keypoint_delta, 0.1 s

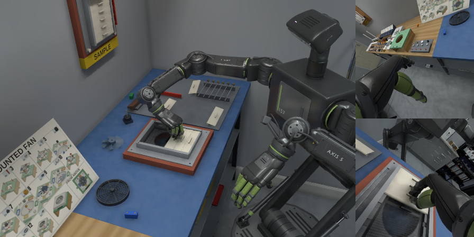R -38 875 1156, 7 100 -2, 92 -7 -40, 0, tips 15 38 124, 25 52 125, 6 53 124, -10 43 56, -22 42 51. L 189 711 666, 0 100 0, 91 0 41, 96, tips 15 12 123, 21 -106 124, 4 -106 125, -13 -107 122, -28 -104 102. Base. Camera 1744, -2 56 83, 100 3 0

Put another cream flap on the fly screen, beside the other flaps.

R500500500499500501499500501t500499500i500501500m500501500r500500500l500500500 L500500500 B500500500
